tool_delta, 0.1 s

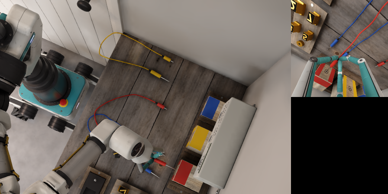R 26 1425 65, 28 96 -10, 33 0 94, 2, tips 0 -11 199, 3 3 198, -5 5 198. Base. Camera 1508, 0 98 20, 100 0 0

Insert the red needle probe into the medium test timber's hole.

R493499501500500500499t500512496i488491494m511491495
